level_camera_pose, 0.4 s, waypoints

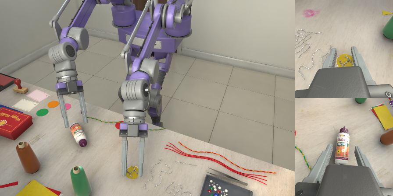R -235 543 562, 21 75 -63, -84 -19 -51, 51. L -37 571 388, -2 67 -74, -100 0 3, 34. Camera 598, 1 61 79, 100 -1 0
R441636390521575437416481449051 L491643347498567426400500503034

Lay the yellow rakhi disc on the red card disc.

L491646350497573432400499504034
